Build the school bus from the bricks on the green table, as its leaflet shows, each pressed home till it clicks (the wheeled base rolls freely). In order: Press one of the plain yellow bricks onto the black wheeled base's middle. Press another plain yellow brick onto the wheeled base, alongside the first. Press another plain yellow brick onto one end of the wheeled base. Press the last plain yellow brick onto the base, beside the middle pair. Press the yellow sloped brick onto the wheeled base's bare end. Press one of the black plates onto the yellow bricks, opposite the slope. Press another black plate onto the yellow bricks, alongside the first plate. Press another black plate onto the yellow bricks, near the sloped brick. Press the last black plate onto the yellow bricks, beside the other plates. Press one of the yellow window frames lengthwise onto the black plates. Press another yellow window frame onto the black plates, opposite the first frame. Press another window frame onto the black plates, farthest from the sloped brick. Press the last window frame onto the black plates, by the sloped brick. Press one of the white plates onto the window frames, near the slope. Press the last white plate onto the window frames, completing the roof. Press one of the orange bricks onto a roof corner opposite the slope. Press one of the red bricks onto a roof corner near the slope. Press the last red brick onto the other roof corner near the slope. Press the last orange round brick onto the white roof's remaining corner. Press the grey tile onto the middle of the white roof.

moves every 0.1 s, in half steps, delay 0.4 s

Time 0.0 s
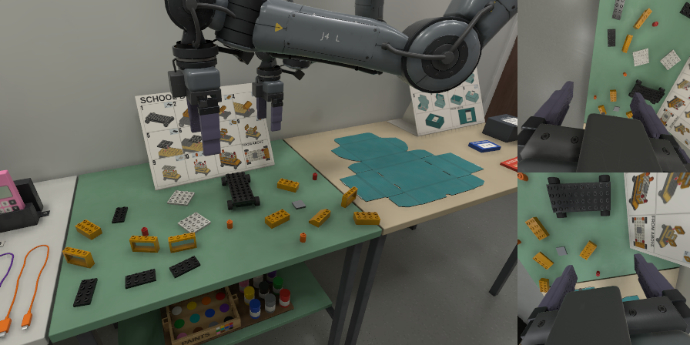C531 R508586469500600500462500592094e583529506 L477558378500600500462500592094e565519370

hold
R517494510 L512512498
R543486523 L532532498
R571482539 L556556497
R587476549 L570570495
R582476546 L580576492
R565482536 L588574493500500500480
R539490521e541474505 L592568492
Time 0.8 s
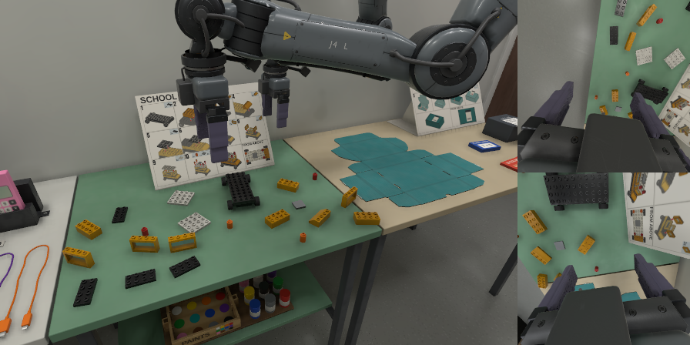C531 R514584472500600500462500592094e587527509 L481563378500600500462500592094e568522370

R515496508 L594560492
L596552492
L602546491
L608538490
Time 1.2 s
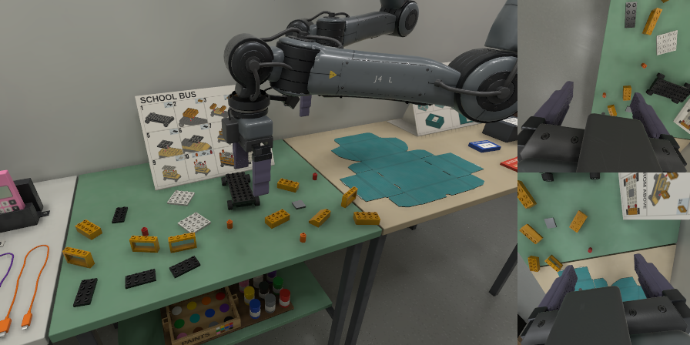C531 R530579481500600500462500592094e605518513 L500579376500600500462500592094e586530369

L610530490
L610522490
L612514492
L610508492
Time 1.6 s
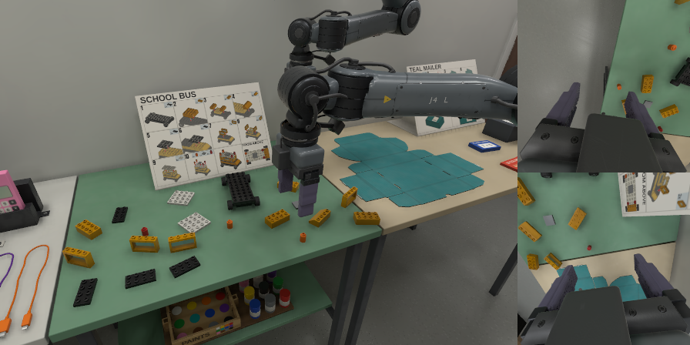C531 R531579482500600500462500592094e607517513 L522590375500600500462500592074e608534368

L606504491500498500500
L590502493
L568500493
L538500497
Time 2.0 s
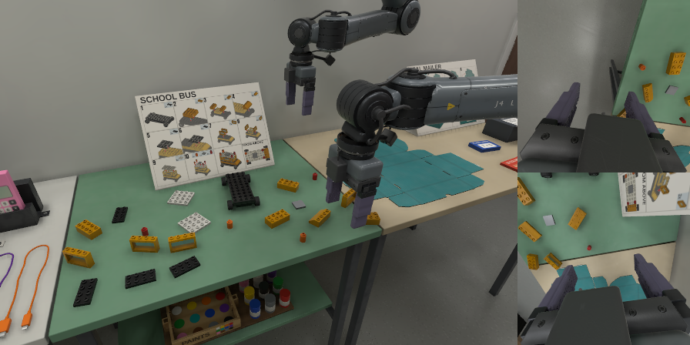C531 R531579482500600500462500592094e607517514 L547595373500600500462500592074e633532367

R500500500 L514500498
hold
hold
hold
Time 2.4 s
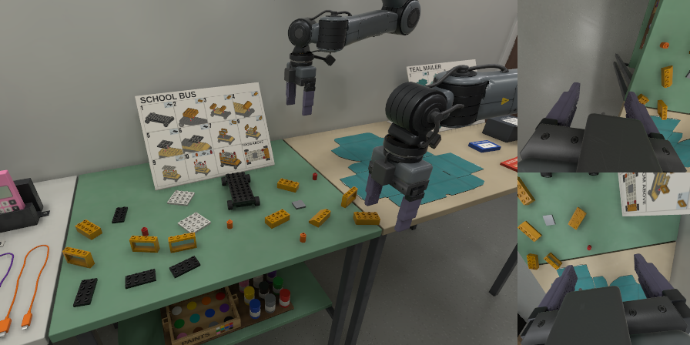C531 R531579482500600500462500592094e607517514 L565595371500600500461500592074e652524369

B500500498
B500502492
B501503484
B502505477
B502506469
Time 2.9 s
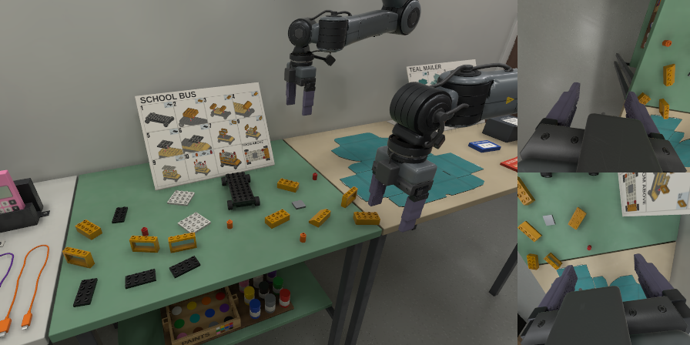C531 R531579482500600500462500592094e607517514 L566595371500600500461500592074e653524369

B502508462
B503509455
B503510449
B504511443
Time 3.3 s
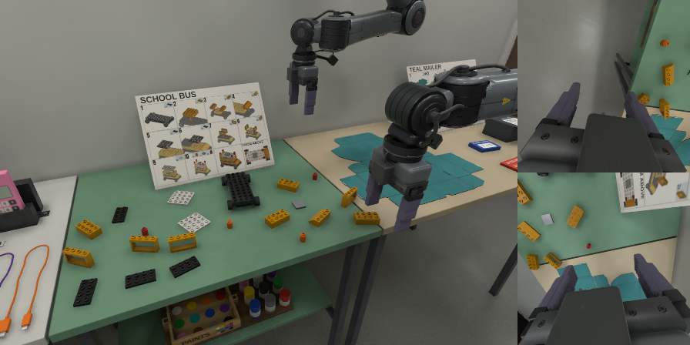C531 R533579483500600500466500594094e611517512 L563595371500600500465500594074e651524365

B504513438
B504514433
B505514428
B505515425
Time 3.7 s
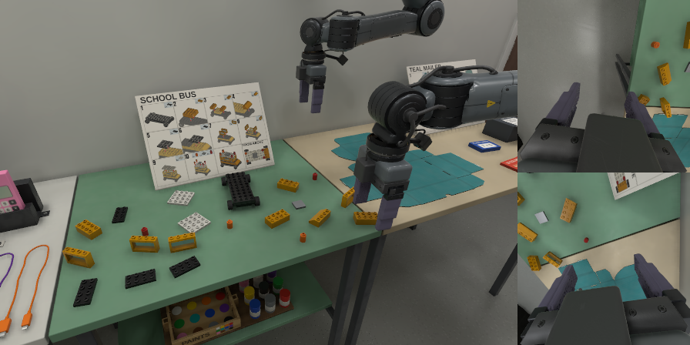C531 R541579487500600500479500598094e622517505 L555595372500600500478500598074e641524355

B505515423
B506516420
B506516419
B506516419
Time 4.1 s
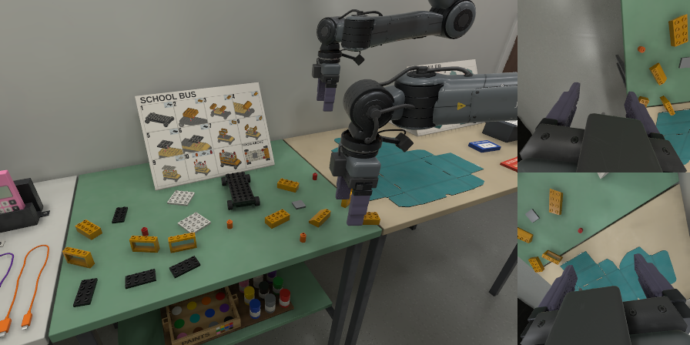C531 R555579491500600500499500600094e637517492 L545595376500600500499500600074e625524341

B506516419
B505516420
B505515421
B505515424
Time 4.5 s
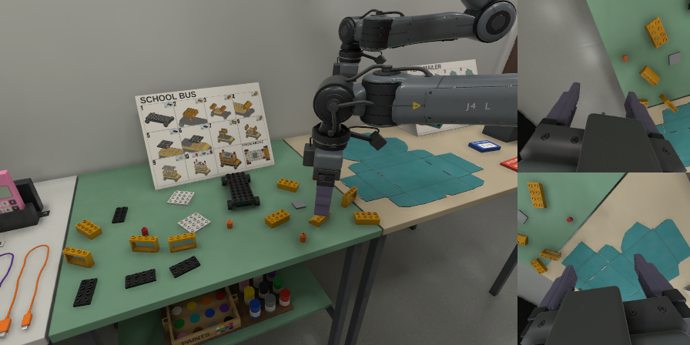C531 R570579493500600500524500597094e651517473 L533595383500600500523500597074e602524330

B505515427
B505514431
B505513435
B504511441
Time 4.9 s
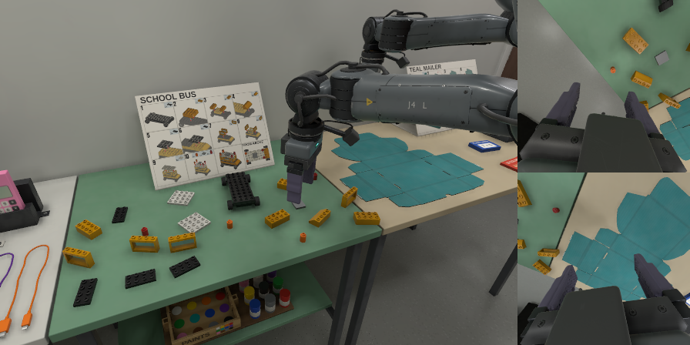C531 R587579490500600500547500588094e660517452 L523595393500600500546500589074e577524324

B503510447
B503510453
B503509459
B502507465
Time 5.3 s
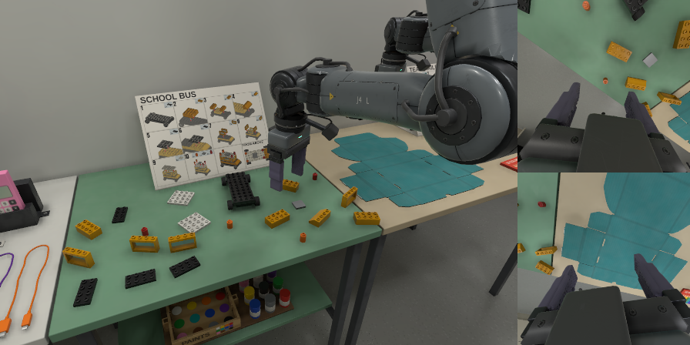C531 R600579485500600500565500576094e663517431 L517595404500600500564500577074e555524325

B501505473
B501503481
B501502489
L500500500
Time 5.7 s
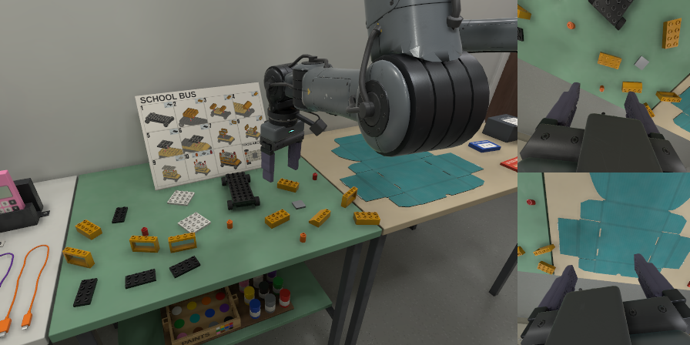C531 R608579479500600500576500565094e662517417 L514595412500600500575500566074e540524328

hold
hold
hold
hold
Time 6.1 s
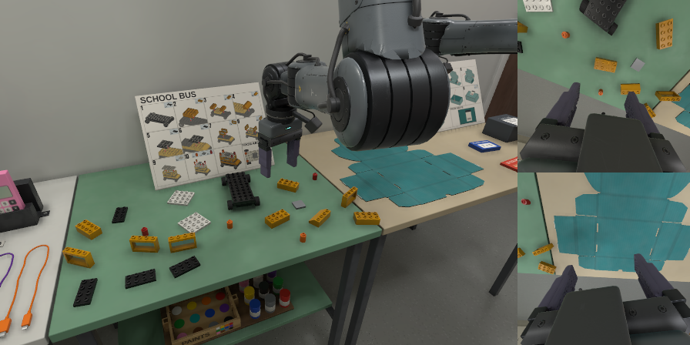C531 R612579477500600500580500560094e662517411 L513595415500600500579500561074e534524330

R500506500e500506500 L500506500
R500518500e500518500 L500518500e500518500
R500534500e498532498 L500534500e500532500
R500546500e489542492 L500546500e504540503
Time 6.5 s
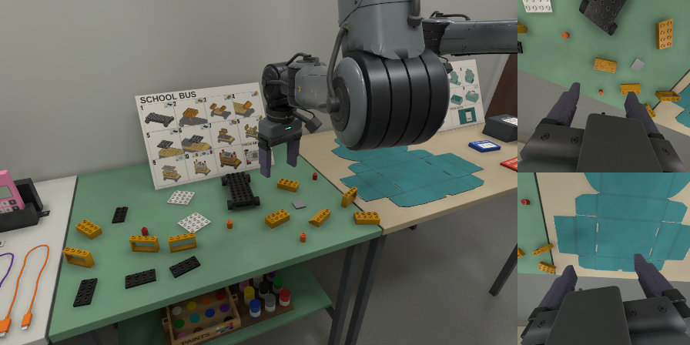C531 R612579477500600500580500560094e662517411 L513595415500600500579500561074e534524330

R500550500e483544490 L500550500e508542503
R500544500e493542495 L500544500e504540501
R500540500e500540500 L500540500e500540500
R502538500e504538503 L500538500e498540500
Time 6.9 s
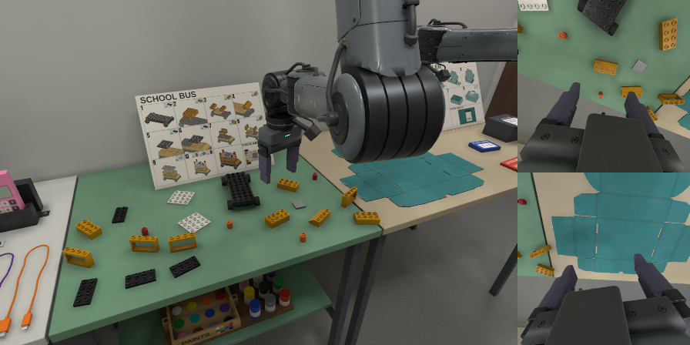C531 R612585477500600500580500560094e661521411 L513601415500600500579500561074e534527330

R500528500e519536513 L500528500e492540497
R500512500e522520515 L500512500e491524495
hold
hold
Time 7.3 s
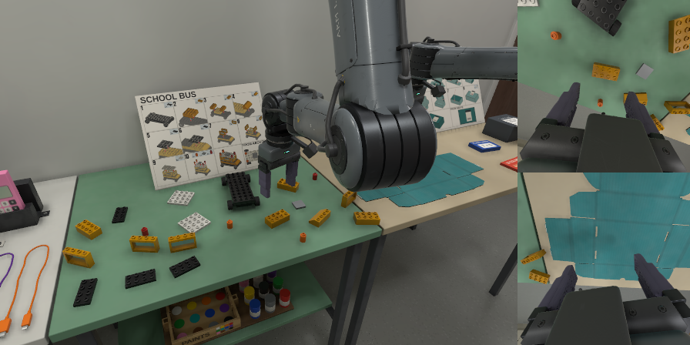C531 R612595477500600500580500560094e659530410 L513611415500600500579500561074e535537330

hold
hold
E502500
L500500500 E516501
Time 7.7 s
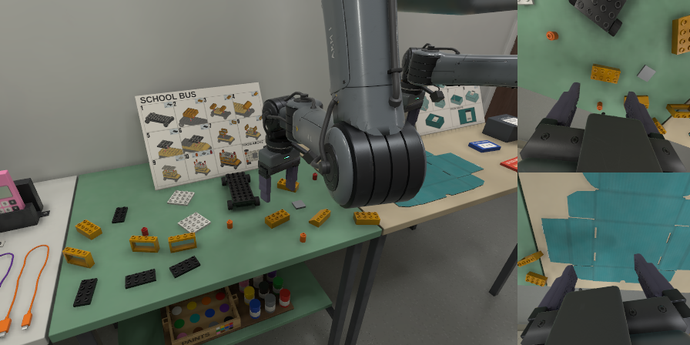C531 R612597477500600500580500561094e662535412 L513613415500600500579500561074e534542330

E542501
E574502
E605504
E629505
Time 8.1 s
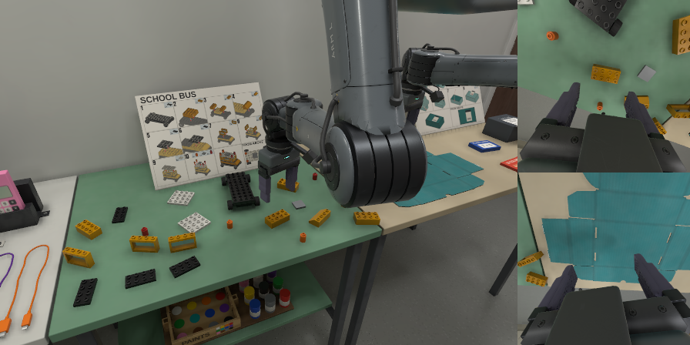C531 R612597477500600500580500560094e662535412 L513613415500600500579500561074e534542330

E643505
E645505
E634505
E613504
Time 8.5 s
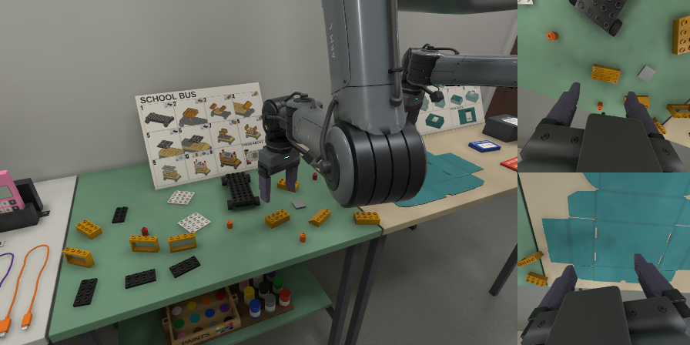C531 R612597477500600500580500560094e662535411 L513613415500600500579500561074e534542330

E583503
E548501
hold
hold
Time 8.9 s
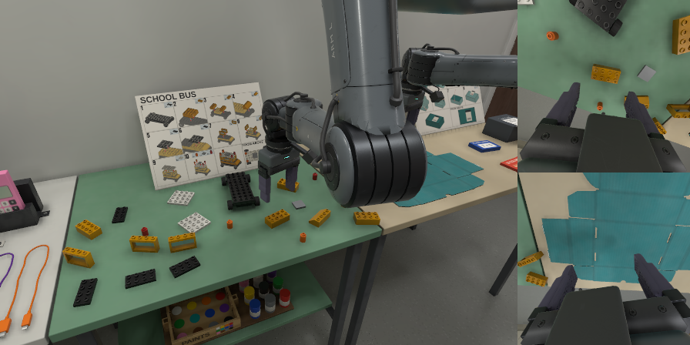C531 R612597477500600500580500560094e662535411 L513613415500600500579500561074e534542330

hold
hold
hold
hold
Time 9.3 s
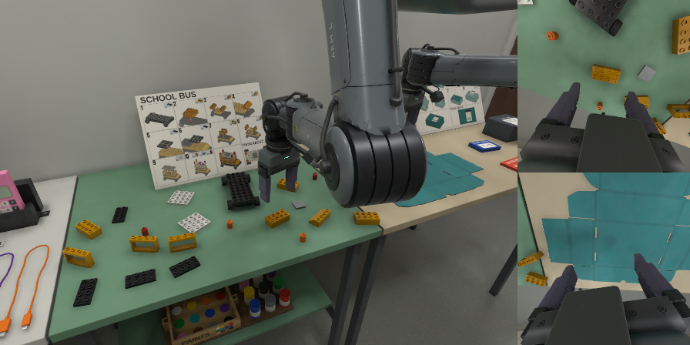C531 R612597477500600500580500560094e662535411 L513613415500600500579500561074e534542330

L501528502
L501556504500502500500
L503558505
R500500500 L501544504500502500500
L499524502
L498508501
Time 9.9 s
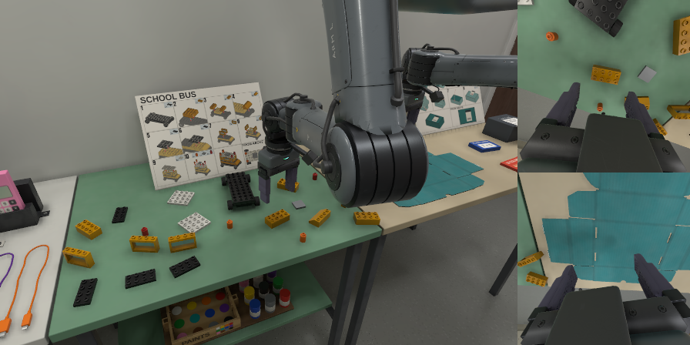C531 R611597477500600500580500560094e662535411 L513616415500600500579500561074e535542331

hold
hold
L501520502
L501538502
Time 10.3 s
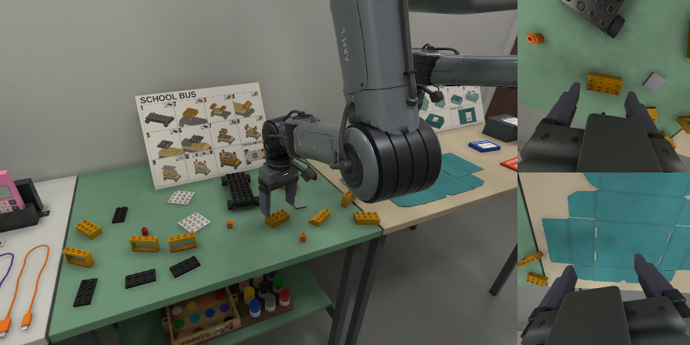C531 R612597477500600500580500560094e662535411 L514625416500600500580500560074e540543335

L501538502
L500532500
L499522498
L500510500
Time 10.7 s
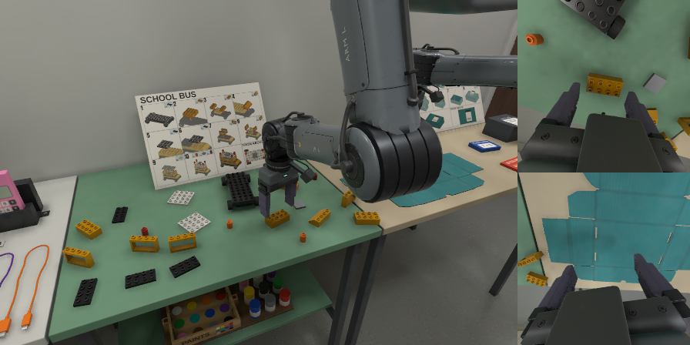C531 R612597477500600500580500560094e662535411 L513627416500600500580500560074e541543336

L502504499
hold
hold
L500500500500500500479
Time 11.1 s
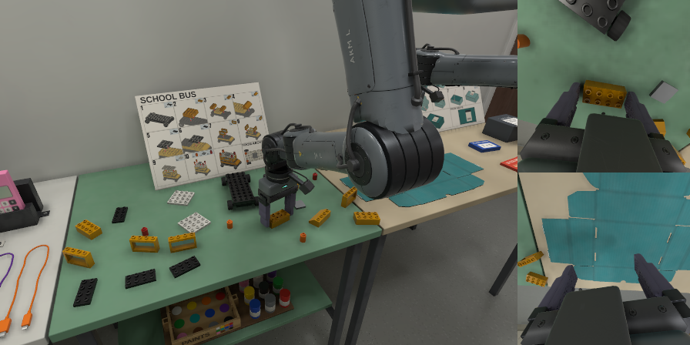C531 R612597477500600500580500560094e662535411 L513634416500600500580500560074e544544339

hold
hold
hold
hold
hold
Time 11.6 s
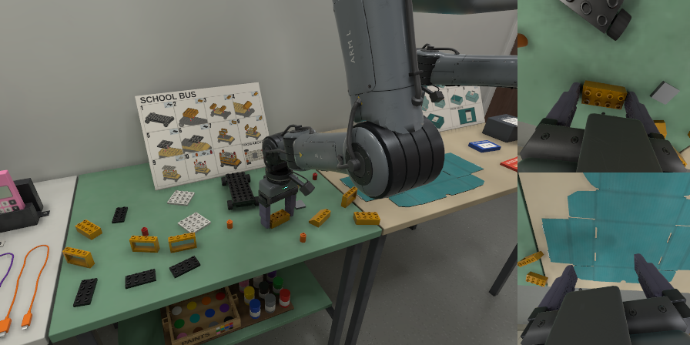C531 R612597477500600500580500560094e662535411 L514635416500600500580500560074e544544339

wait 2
L500484500
L499468502500498500500
L489456507500484500500
L478452518500466500500
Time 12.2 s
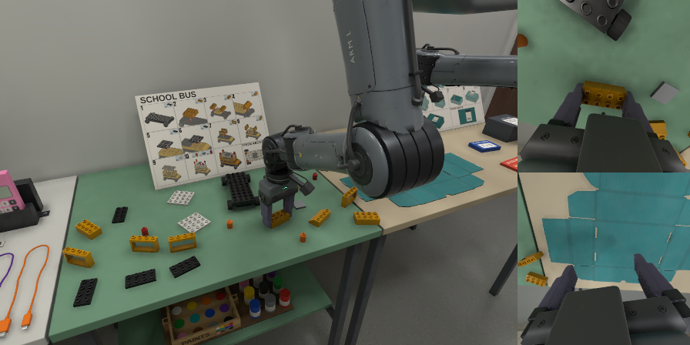C531 R612597477500600500580500560094e662535411 L514635416500600500580500560062e544544339

L457462540500442500500
L437478558498422501500
L423490570498414501500
L419496571500414500500
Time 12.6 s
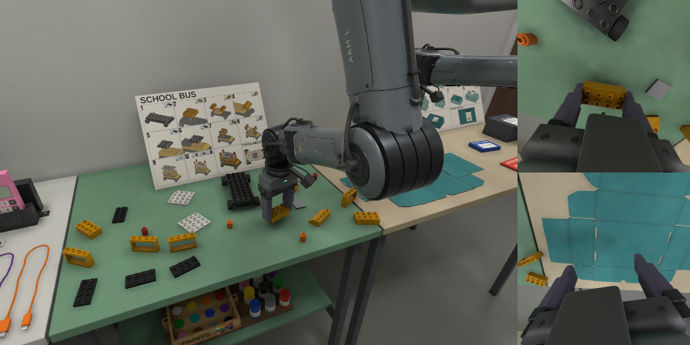C531 R612597477500600500580500560094e662535411 L513629417500600500577500564062e542544338

L423498568500416500500
L429500562500424500500
L446506545500450500500
L466510529501476502500
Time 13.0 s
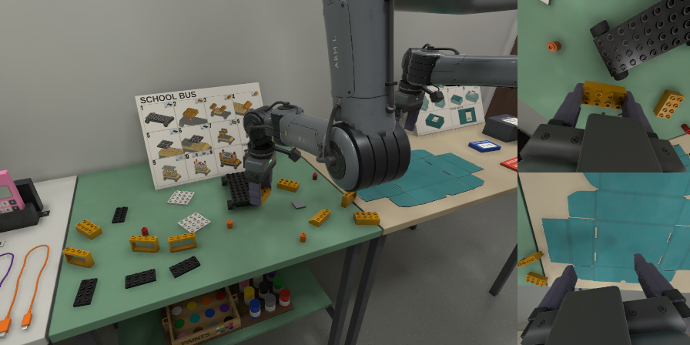C531 R612597477500600500580500560094e662535411 L500623428500600500533500595062e538549352

L485508512501492502500
hold
hold
hold
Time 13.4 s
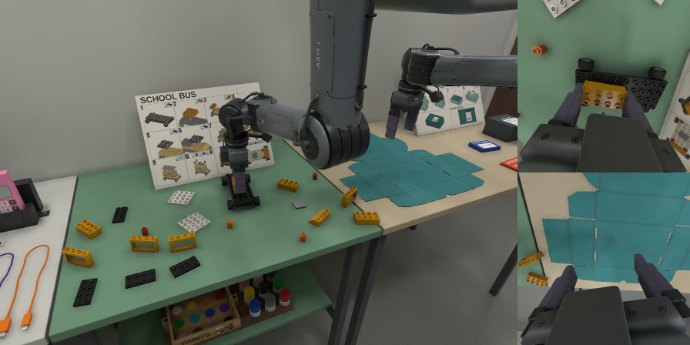C531 R611597477500600500580500560094e662535411 L485623442501600500479500598062e532552372

L501502502
L501506502
L501506502
L500504500
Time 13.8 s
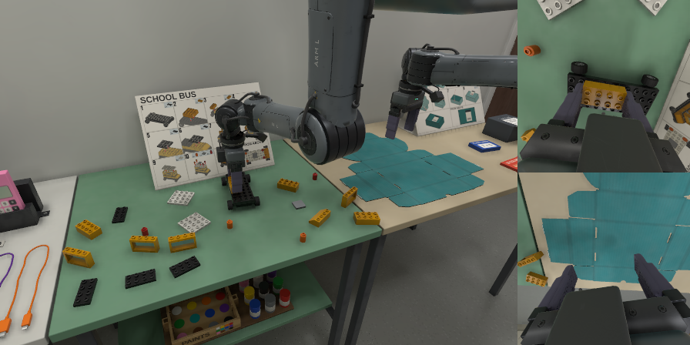C531 R612597477500600500580500560094e662535411 L483625443500600500475500597062e532552375

L498504501
hold
L500502500
hold
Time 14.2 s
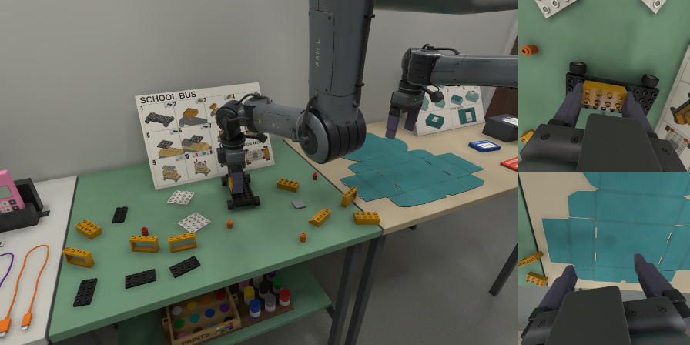C531 R612597477500600500580500560094e662535411 L483626444500600500476500597062e532552376

L501502498
hold
hold
L500502500
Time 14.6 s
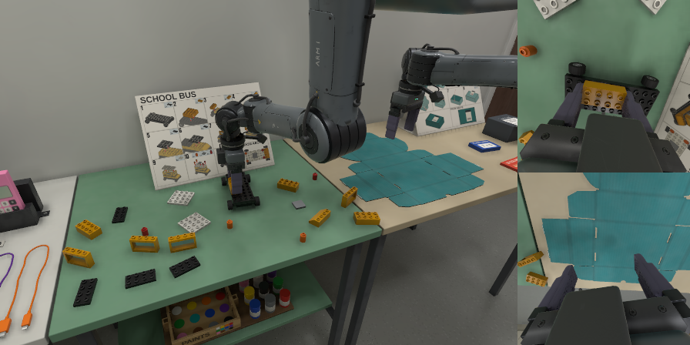C531 R612597477500600500580500560094e662535411 L483626444500600500476500597062e532552376

hold
L500500500
L502498499
L501498498
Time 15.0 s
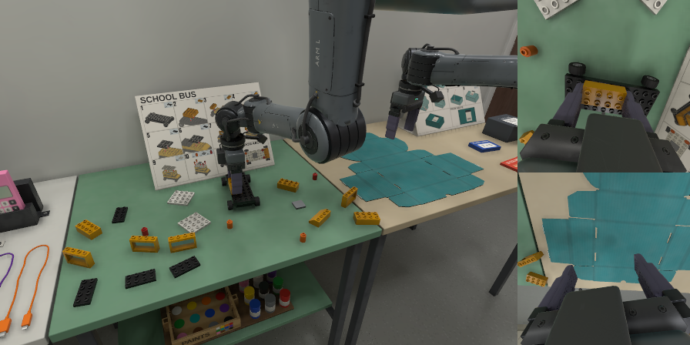C531 R612597477500600500580500560094e662535411 L483626444500600500476500597062e532552376

hold
L500502500
L500504500
hold
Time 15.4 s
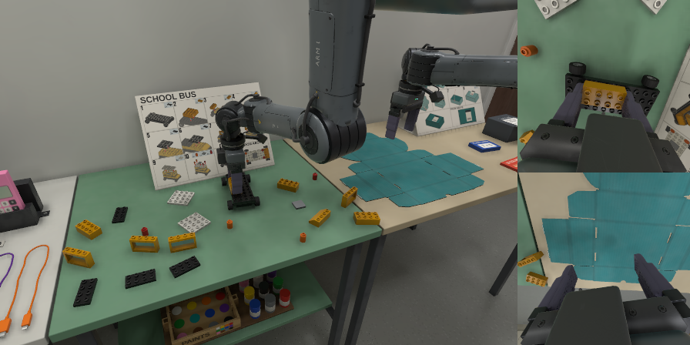C531 R612597477500600500580500560094e662535411 L483626444500600500476500597062e532552376

hold
hold
hold
L500508500
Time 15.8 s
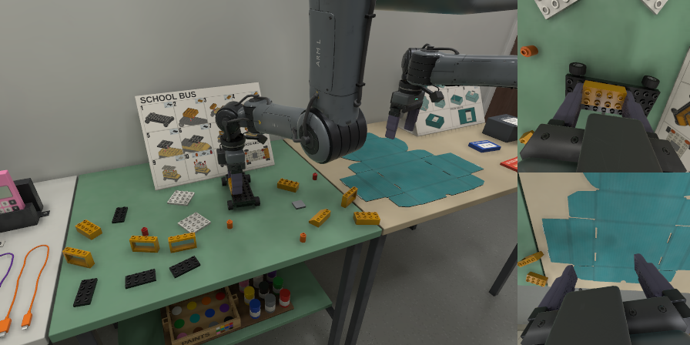C531 R612597477500600500580500560094e662535411 L483626443500600500476500597062e533552376

L502516499
L501522498
L503528495
hold
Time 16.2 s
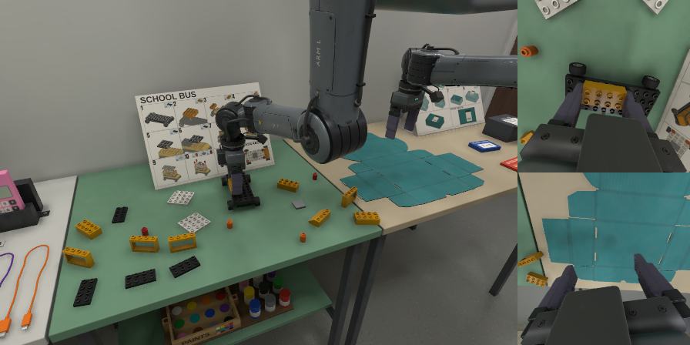C531 R612597477500600500580500560094e662535411 L483626443500600500476500597062e533552376

hold
L503512489
L503502489
L502500493
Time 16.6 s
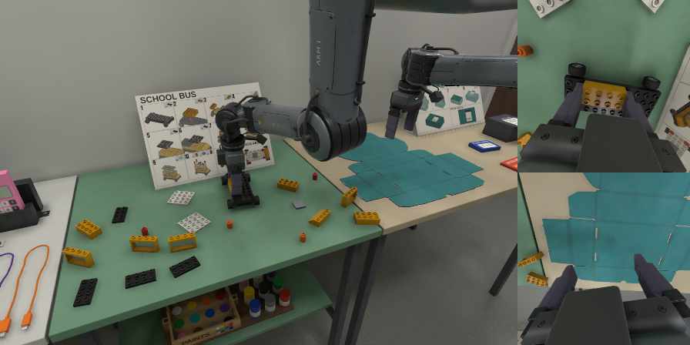C531 R611597477500600500580500560094e661535411 L482627445500600500476500597062e533551377

hold
hold
hold
hold
